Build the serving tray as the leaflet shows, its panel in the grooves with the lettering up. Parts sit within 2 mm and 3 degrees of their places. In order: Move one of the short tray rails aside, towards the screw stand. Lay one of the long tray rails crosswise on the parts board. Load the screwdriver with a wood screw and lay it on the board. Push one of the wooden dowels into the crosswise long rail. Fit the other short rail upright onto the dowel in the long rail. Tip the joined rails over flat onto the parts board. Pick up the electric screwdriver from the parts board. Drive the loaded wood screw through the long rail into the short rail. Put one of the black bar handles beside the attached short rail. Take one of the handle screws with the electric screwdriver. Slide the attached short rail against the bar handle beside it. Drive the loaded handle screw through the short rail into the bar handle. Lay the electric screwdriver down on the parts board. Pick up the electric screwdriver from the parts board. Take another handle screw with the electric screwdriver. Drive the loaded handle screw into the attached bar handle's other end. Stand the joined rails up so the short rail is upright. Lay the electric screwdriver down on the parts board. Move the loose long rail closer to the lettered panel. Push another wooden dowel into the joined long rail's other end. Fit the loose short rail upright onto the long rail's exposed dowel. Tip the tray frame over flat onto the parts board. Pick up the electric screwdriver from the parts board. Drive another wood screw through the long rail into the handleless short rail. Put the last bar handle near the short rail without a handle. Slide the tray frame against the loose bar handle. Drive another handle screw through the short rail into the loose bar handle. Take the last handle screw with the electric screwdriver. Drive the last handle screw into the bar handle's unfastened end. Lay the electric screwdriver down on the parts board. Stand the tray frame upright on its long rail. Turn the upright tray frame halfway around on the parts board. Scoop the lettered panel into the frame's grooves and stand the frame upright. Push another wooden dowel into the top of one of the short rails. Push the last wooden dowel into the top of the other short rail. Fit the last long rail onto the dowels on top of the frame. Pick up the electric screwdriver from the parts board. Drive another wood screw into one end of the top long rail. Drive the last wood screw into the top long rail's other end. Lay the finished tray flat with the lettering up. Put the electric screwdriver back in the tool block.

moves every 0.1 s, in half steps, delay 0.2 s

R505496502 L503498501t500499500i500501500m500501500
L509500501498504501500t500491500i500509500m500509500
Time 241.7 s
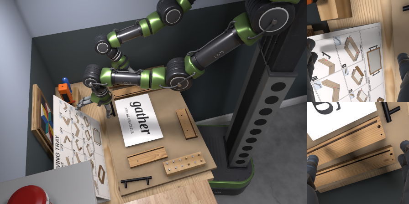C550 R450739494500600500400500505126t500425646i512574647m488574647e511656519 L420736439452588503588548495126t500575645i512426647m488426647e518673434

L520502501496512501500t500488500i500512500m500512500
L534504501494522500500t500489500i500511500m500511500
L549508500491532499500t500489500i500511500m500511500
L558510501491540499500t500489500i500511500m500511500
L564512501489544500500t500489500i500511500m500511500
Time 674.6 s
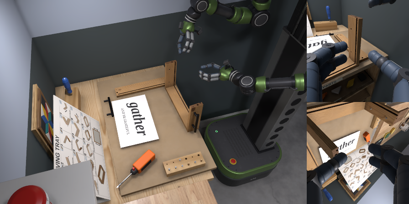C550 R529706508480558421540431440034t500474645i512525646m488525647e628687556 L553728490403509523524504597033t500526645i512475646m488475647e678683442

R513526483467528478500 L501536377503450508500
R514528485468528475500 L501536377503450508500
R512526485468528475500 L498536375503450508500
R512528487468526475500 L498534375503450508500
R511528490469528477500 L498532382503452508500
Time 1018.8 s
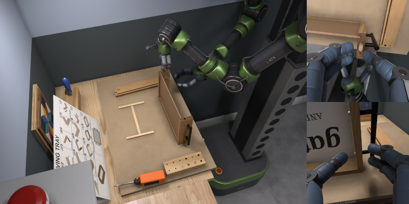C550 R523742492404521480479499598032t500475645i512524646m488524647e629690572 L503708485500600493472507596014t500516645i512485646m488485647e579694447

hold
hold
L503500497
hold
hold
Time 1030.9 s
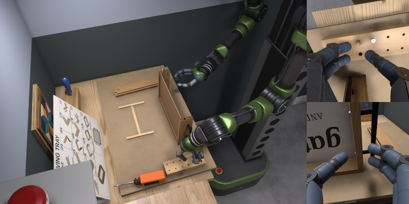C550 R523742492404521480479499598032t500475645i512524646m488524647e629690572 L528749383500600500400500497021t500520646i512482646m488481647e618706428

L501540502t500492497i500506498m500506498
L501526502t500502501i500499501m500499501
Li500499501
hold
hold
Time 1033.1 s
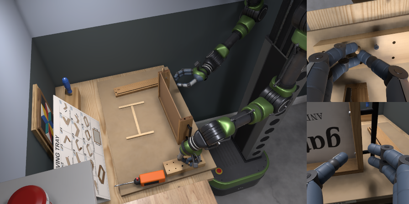C550 R523742492404521480479499598032t500475645i512524646m488524647e629690572 L528756383500600500400500497000t500508644i512491647m488498644e619706429

L502470499
L502454499
L501444502
L498436505500502500500
L493430509
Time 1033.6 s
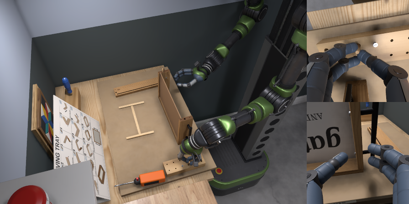C550 R523742492404521480479499598032t500475645i512524646m488524647e629690572 L528751383500600500400500497000t500508644i512491647m488497644e618706429

L494442508499504498500
L501462508
L506482504
L505492502501500497500
hold
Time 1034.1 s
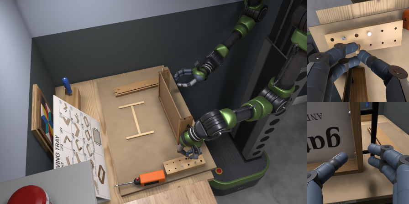C550 R523742492404521480479499598032t500475645i512524646m488524647e629690572 L527740384501600499400501499000t500508644i512491647m488497644e616706428

hold
hold
L503498501
R502488499e497490503 L503488501e503490501
R503472501e497474503 L503472501e503474501
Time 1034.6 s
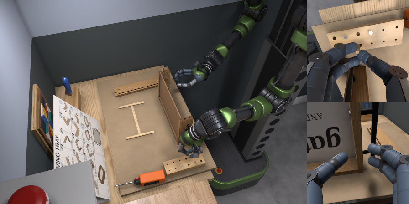C550 R523742492404521480479499598032t500475645i512524646m488524647e629690572 L527740384502600500400502499000t500508644i512491647m488497644e616706427

R503456501e498458501 L502456499e501458502
R501452502e499450498 L502452499e501450502
R501458502e499458498 L502458499e501456502
hold
hold
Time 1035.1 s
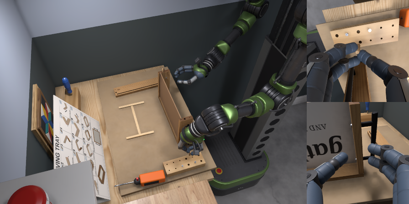C550 R523735492404521480480499598032t500475645i512524646m488524647e629683572 L528733384502600500400502499000t500508644i512491647m488497644e616699427

hold
L499496504
R502498499 L498482518500506500500
L498464535499512498500
L496442559499518498500t500495498i500510495
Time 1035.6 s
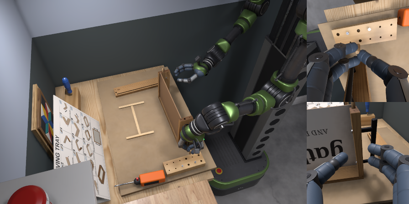C550 R523733492404521480479499598032t500475645i512524646m488524647e629682572 L527731385502600500400502499000t500508644i512491647m488497644e616697427

L492424577499520496500
L489412593501520496500
L489408600501518496500
L489414600501518496500
L491424594501518496500
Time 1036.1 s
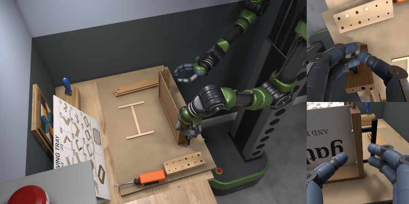C550 R523733492404521480479499598032t500475645i512524646m488524647e629682572 L525716400504600499401504512000t500508644i512492646m488498644e613697427

L492438579501518497500
L496454561501514497500
L498472537
L500486517502504499500
hold
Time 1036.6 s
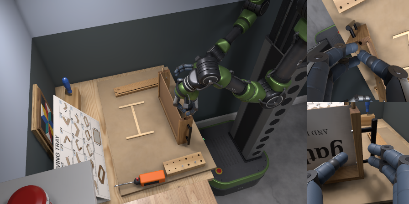C550 R523733492404521480479499598032t500475645i512524646m488524647e629682572 L524704416506600498403506523000t500508644i512492646m488498644e607696428

hold
hold
L502514499
L502526499
L502536499
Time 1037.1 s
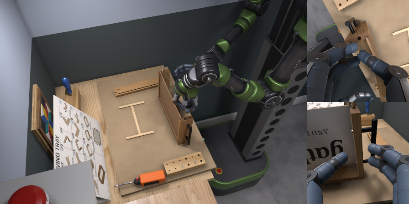C550 R523733492404521480479499598032t500475645i512524646m488524647e629682572 L523704416506600498403506524000t500508644i512492646m488498644e607696428

L502536499
L502526499
L502514499
hold
hold
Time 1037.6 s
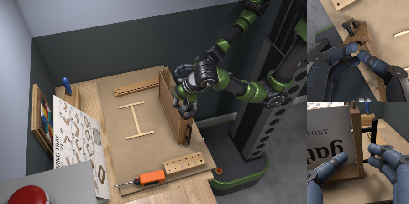C550 R523733492404521480479499598032t500475645i512524646m488524647e629682572 L523710416506600499403506524000t500508644i512492646m488498644e610697428

hold
L502504499
L501508497
L501512497
L502510499
L502508499
hold
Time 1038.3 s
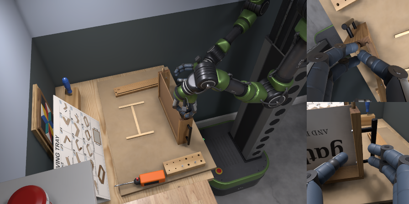C550 R523733492404521480479499598032t500475645i512524646m488524647e629682572 L523712416506600499403506524000t500508644i512492646m488498644e611697429

hold
hold
hold
hold
hold
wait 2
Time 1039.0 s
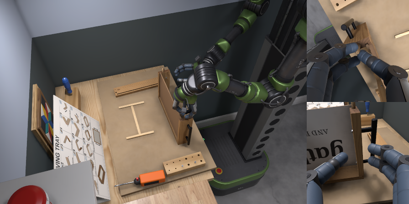C550 R523733492404521480479499598032t500475645i512524646m488524647e629682572 L523713416506600498403506524000t500508644i512491646m488497644e611697429

Lt500498499i500505498m500501500
Lt500499500i500501500m500501500
Lt500502500i500499500m500498500
Lt500503500i500497500m500497500
Lt500504500i500496500m500495500
L502500499t500505500i500495500m500492501
Lt500505501m500492502
Lm500493502
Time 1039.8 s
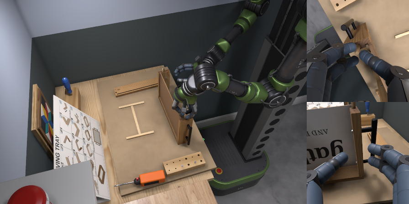C550 R523733492404521480479499598032t500475645i512524646m488524647e629682572 L523713416506600499403506524005t500512644i512487646m488493644e611697429

Lm500495501
hold
Lt500501500
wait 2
L502486499m500499500
L504472499
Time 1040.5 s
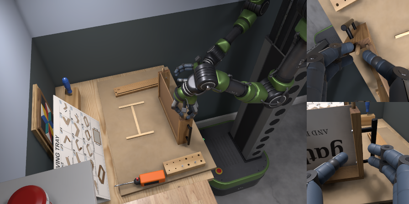C550 R523733492404521480479499598032t500475645i512524646m488524647e629682572 L523713416506600499403506524014t500516645i512485646m488485646e611697429

L511468494
L519476489
L525492487
L522504490
L515508495
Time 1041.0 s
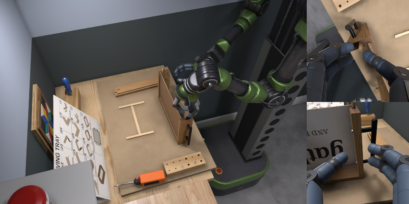C550 R523733492404521480479499598032t500475645i512524646m488524647e629682572 L526709414506600499403506524015t500516645i512485646m488485646e611697428

hold
hold
hold
L504504499
L504508499
L504512499
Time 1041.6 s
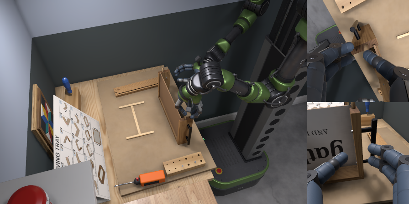C550 R523733492404521480479499598032t500475645i512524646m488524647e629682572 L527709414505600498403506524015t500517645i512485646m488485646e613697429

hold
L504512499
L504512499t500499501m500500501
hold
L506512498
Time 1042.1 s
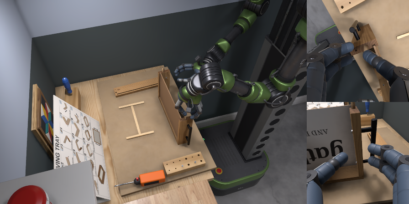C550 R523733492404521480479499598032t500475645i512524646m488524647e629682572 L527710414505600499403505524015t500516645i512485646m488484647e613697429

L506514500
Lt500500501
L506514498
hold
L506514498t500501501
hold
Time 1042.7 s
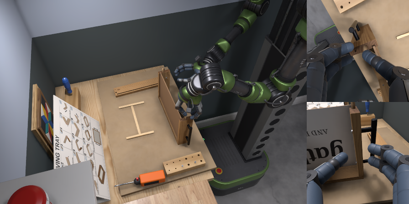C550 R523733492404521480479499598032t500475645i512524646m488524647e629682572 L527711414504600499403504524014t500516645i512485646m488484647e614697429

hold
L506514498
L506516498t500501501
hold
L506514498
hold
hold
Lt500502501
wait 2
L502498499499500498500
L502496499
L497492503499500496500
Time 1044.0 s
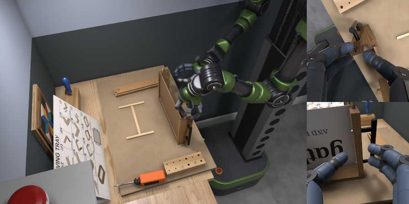C550 R523733492404521480479499598032t500475645i512524646m488524647e629682572 L527711413504600499403505524016t500517646i512485646m488484647e614697429

L492488507
L483490512t500499500
L480494516t500499499
L486498514
L492498507
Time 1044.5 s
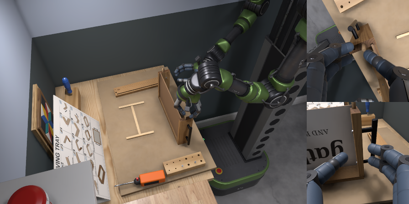C550 R523733492404521480479499598032t500475645i512524646m488524647e629682572 L525709415506600498403506524016t500517646i512485646m488484647e611697428

hold
hold
hold
L513500493
L523500487
L526506484
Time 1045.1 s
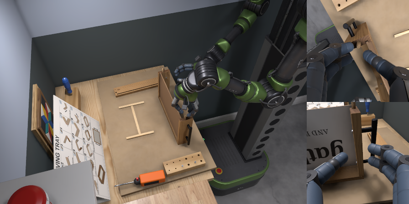C550 R523733492404521480479499598032t500475645i512524646m488524647e629682572 L524709416506600498403506524015t500517645i512485646m488484647e610697428

L523508487
L514508493
hold
hold
hold
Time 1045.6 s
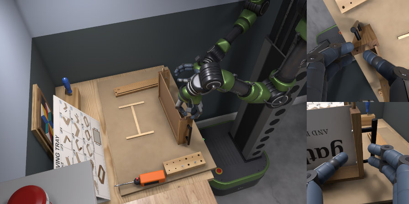C550 R523733492404521480479499598032t500475645i512524646m488524647e629682572 L528710413506600498403506524015t500517645i512485646m488484647e614697429

L502506499
L502510499
L502512499
L504514499t500500501
L504514499
L504516499
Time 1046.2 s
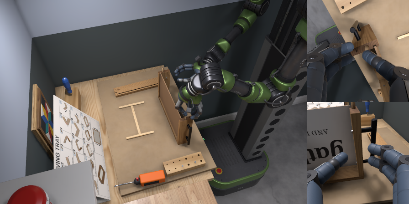C550 R523733492404521480479499598032t500475645i512524646m488524647e629682572 L527711414505600498403505524014t500516644i512485646m488484647e614697429

L506516498501500497500t500502502
hold
L506516498
Lt500503502
hold
L506518498t500504502
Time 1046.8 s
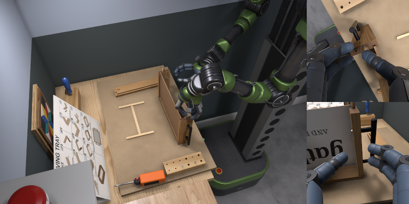C550 R523733492404521480479499598032t500475645i512524646m488524647e629682572 L527711414504600499403504524013t500515645i512485646m488484647e614697429

hold
L506516498t500505503
hold
Lt500505503
L504518499
Lt500505502
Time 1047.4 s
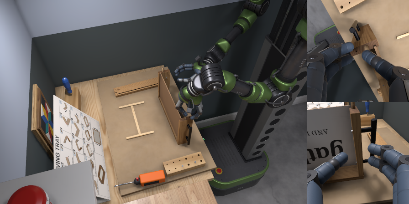C550 R523733492404521480479499598032t500475645i512524646m488524647e629682572 L527711414504600499403504524014t500515645i512485646m488484647e614697429

L504518499
Lt500506502
L504516499
hold
Lt500506503
Lt500506503
hold
Lt500507503
L499500498500500500500
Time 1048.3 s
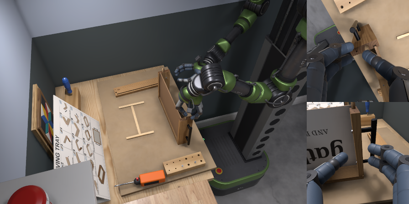C550 R523733492404521480479499598032t500475645i512524646m488524647e629682572 L527711414504600499403504523014t500516645i512485646m488484647e614697429

L502498499499500498500
L500498500499500496500
L495494504t500505501
L488492508
L481492513t500498498
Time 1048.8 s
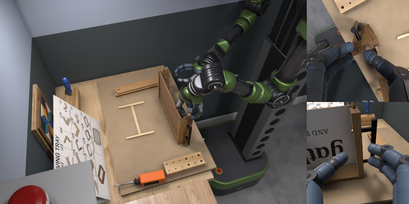C550 R523733492404521480479499598032t500475645i512524646m488524647e629682572 L527710413505600498403505523019t500521648i512485646m488484647e614697429

L480496516t500495498
L485498512
L492498507t500497499
hold
hold
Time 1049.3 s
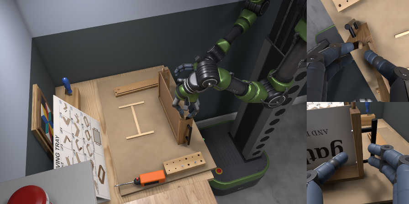C550 R523733492404521480479499598032t500475645i512524646m488524647e629682572 L524709416506600498403506523016t500518646i512485646m488484647e610697428

hold
L513500493
L523500487
L526504484
L521508488
L513508493
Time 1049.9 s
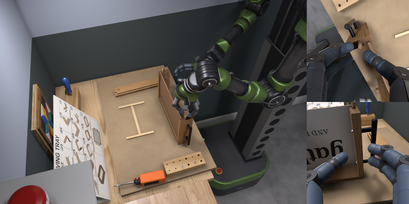C550 R523733492404521480479499598032t500475645i512524646m488524647e629682572 L526710415506600498403506523015t500517645i512485646m488484647e612697429

hold
hold
hold
hold
L502506499
L502510499
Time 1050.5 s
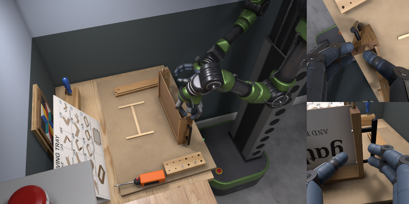C550 R523733492404521480479499598032t500475645i512524646m488524647e629682572 L527711414505600498403506523015t500517645i512485646m488484647e614697429

L504516499
L504518499
Lt500501501
L506516498501500497500
L506516498t500502502
hold
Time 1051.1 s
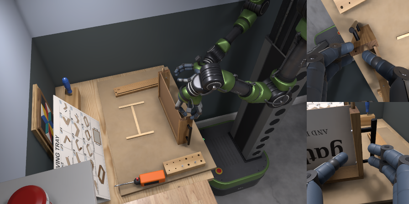C550 R523733492404521480479499598032t500475645i512524646m488524647e629682572 L527711414504600498403504523013t500515644i512485646m488484647e614697429

Lt500503502
Lt500503503
L506518500t500504503
hold
L506518498t500505503
L506516498
hold
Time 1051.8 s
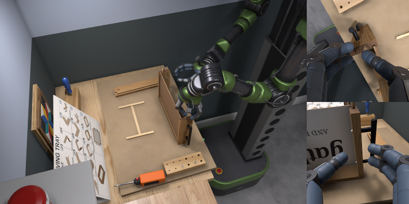C550 R523733492404521480479499598032t500475645i512524646m488524647e629682572 L527711414503600498403504523013t500515645i512485646m488484647e615697429

Lt500506503
L506518498
hold
Lt500506502
L504518499
Lt500506502
Lt500506502
L504516499t500507503
hold
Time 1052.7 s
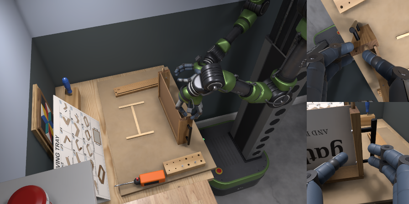C550 R523733492404521480479499598032t500475645i512524646m488524647e629682572 L527711414503600498403504523014t500516645i512485646m488484647e615697429

hold
L500498500499500498500
L500496500501500496500
L495492504
L490488508t500502500
L483488512t500496498
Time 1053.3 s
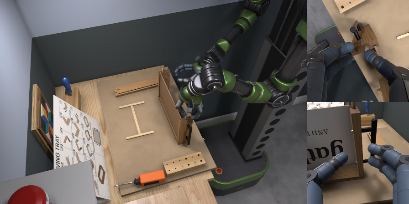C550 R523733492404521480479499598032t500475645i512524646m488524647e629682572 L527710414505600499403505523020t500522648i512485646m488484647e614697429

L480492516t500495498
L484498514
Lt500498499
hold
hold
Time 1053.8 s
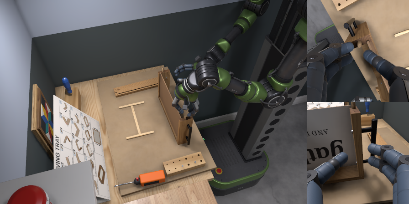C550 R523733492404521480479499598032t500475645i512524646m488524647e629682572 L524709416506600499403506524016t500517646i512485646m488484647e610697428

hold
R498488501499498496500t500491500i500509500m500509500
R492478503497498492500t500483500i500517500m500517500 L502498499
R489470504499496490500t500479500i500521500m500521500
R484464503499494485500
R480456505501492478500
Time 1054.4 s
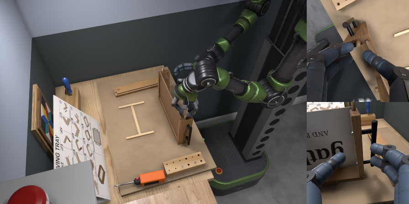C550 R522731492405523479479501598052t500465645i512534647m488534647e632681570 L523709416506600499403506523015t500517645i512485646m488484647e610697428

R477448506501490474500t500497500i500503500
R469440509501490468500
R459430510504488463500
R447426513504488456500
R441428515505490454500
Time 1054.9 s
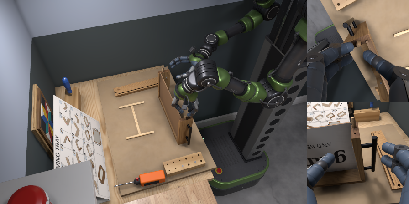C550 R516719493413540472472506596076t500453645i512546647m488546647e639682555 L524709416506600499403506523015t500517645i512485646m488484647e610697428

R435438515506494451500
R430450512508498450500
R424468512510502452500
R419484510510504452500
R416504509511508454500
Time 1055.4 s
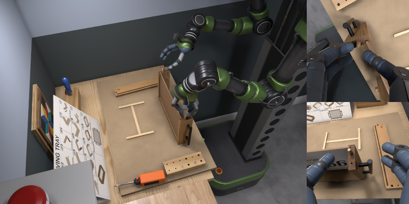C550 R503708495432567471470511595076t500453645i512546647m488546647e618693541 L523709416506600499403506523015t500517645i512485646m488484647e610697428

R413522508511510454500
R412542508514510455500
R408560510514508455500
R409578513516504456500
R412592516516498456500
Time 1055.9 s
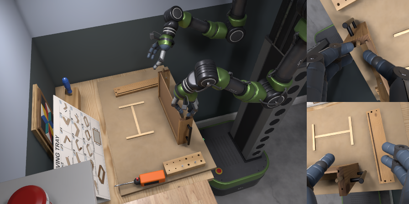C550 R487713497454586480479511597076t500453645i512546647m488546647e586697536 L523709416506600499403506523015t500517645i512485646m488484647e610697428

R419602518517492460500
R426610520518488462500
R435610521519484464500
R444604522518482468500
R456588520516482473500
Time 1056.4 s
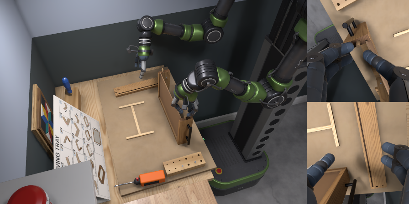C550 R469734500482598490478506597076t500453645i512546647m488546647e558692533 L523709416506600499403506523015t500517645i512485646m488484647e610697428

R469570515514486480500
R483546510508490487500
hold
R499506503502498499500
hold
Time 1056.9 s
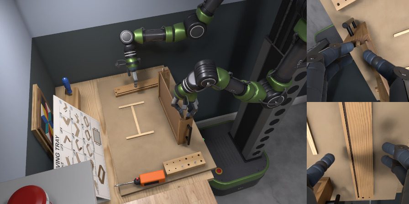C550 R462750504500600499469501595076t500453645i512546647m488546647e542684531 L523709416506600499403506523015t500517645i512485646m488484647e610697428

hold
hold
R502518499t500501500i500499500
R502538499t500507500i500495500m500495500
R504556501t500502500i500498500m500498500
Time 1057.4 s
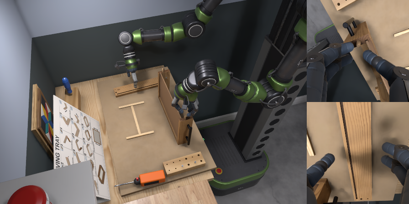C550 R461750504500600500468500595076t500453645i512546647m488546647e541684531 L524709416506600499403506523015t500517645i512485646m488484647e610697428

R502560499500500500500t500509500i500493500m500493500
R504556501t500498500i500501500m500501500
R502546499t500498500i500501500m500501500
R504528501
R502512499
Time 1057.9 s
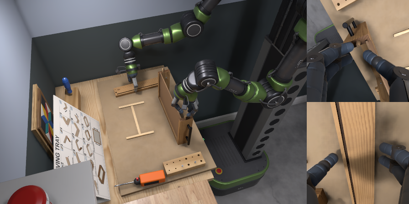C550 R462761504500600500468500595066t500458645i512542647m488542647e538682531 L523709416506600499403506523015t500517645i512485646m488484647e610697428

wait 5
R503498501
hold
hold
Rt500509500i500492500m500492500
Rt500512500i500488500m500488500
Rt500511500i500488500m500488500
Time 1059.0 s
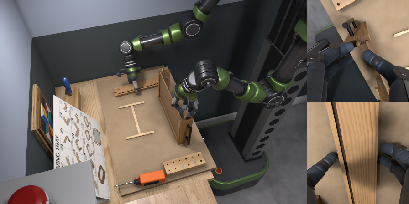C550 R462764504500600500468500595070t500456645i512543647m488543647e538681531 L523709416506600499403506523015t500517645i512485646m488484647e610697428

Rt500509499i500493499m500494499
Rt500523493i500483496m500483496
Rt500537486i500472492m500472492
Rt500539484i500470491m500470491
Rt500540484i500466490m500466490
